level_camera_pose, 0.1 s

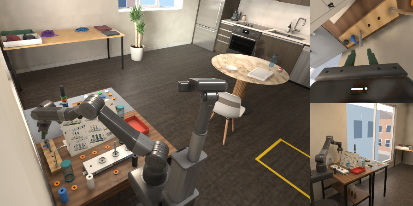R -644 949 951, -26 97 -3, 13 0 -99, 36. Base. Camera 1141, 4 56 83, 100 -8 0
R339737488474597497513500401036 B500500500

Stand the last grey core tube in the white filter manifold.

R339738488474597497513500401036
